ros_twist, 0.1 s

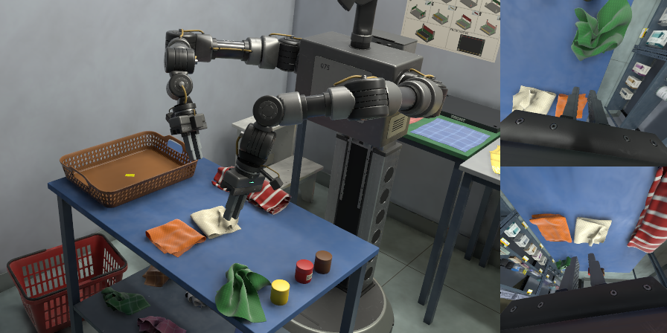R 581 -174 191, 12 50 -86, -98 -9 -20, 18. L 694 89 163, 27 -10 -96, 96 1 27, 18. Base. Camera 1591 918 947, -67 -58 -47, -68 73 7

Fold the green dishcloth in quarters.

right_twist: {linear: {x: -0.079, y: -0.016, z: 0.073}, angular: {x: 0.34, y: 0.22, z: 0.15}}
right_gripper: {position: 0.018}
left_twist: {linear: {x: 0.044, y: 0.152, z: 0.029}, angular: {x: 0.26, y: 0.00, z: 0.05}}
left_gripper: {position: 0.018}
cmd_vel: {linear: {x: 0.000, y: 0.000}, angular: {z: 0.00}}
